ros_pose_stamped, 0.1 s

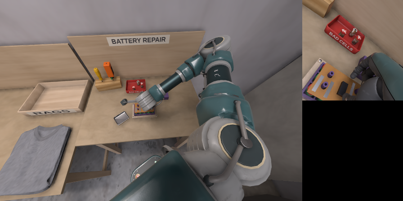R 421 -202 92, 0 0 -100, 87 -50 0, 20, tips 15 24 124, 15 73 125, 6 44 63, -10 41 56, -22 42 51. Base. Head -35 56. Camera 112 -44 650, 46 -31 -83, -57 -82 0
pose: {position: {x: 0.4215, y: -0.2024, z: 0.0923}, orientation: {x: 0.865, y: 0.501, z: 0.000, w: 0.003}}
gripper: {position: 0.0197}
thumb: {thumb_x: 0.0148, thumb_y: 0.0239, thumb_z: 0.1243}
index: {index_x: 0.0153, index_y: 0.0728, index_z: 0.1254}
middle: {middle_x: 0.0064, middle_y: 0.0445, middle_z: 0.0634}
ring: {ring_x: -0.0102, ring_y: 0.0414, ring_z: 0.0564}
little: {little_x: -0.0222, little_y: 0.0415, little_z: 0.0510}
base: {forward: 0.0000, left: 0.0000, turn_left: 0.000}
head: {pan: -0.604, tilt: 0.979}

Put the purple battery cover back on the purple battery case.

pose: {position: {x: 0.4316, y: -0.2341, z: 0.1058}, orientation: {x: 0.865, y: 0.501, z: 0.000, w: 0.003}}
gripper: {position: 0.0304}
thumb: {thumb_x: 0.0148, thumb_y: 0.0157, thumb_z: 0.1243}
index: {index_x: 0.0153, index_y: 0.0782, index_z: 0.1254}
middle: {middle_x: 0.0064, middle_y: 0.0438, middle_z: 0.0688}
ring: {ring_x: -0.0103, ring_y: 0.0407, ring_z: 0.0621}
little: {little_x: -0.0222, little_y: 0.0405, little_z: 0.0549}
head: {pan: -0.601, tilt: 0.978}
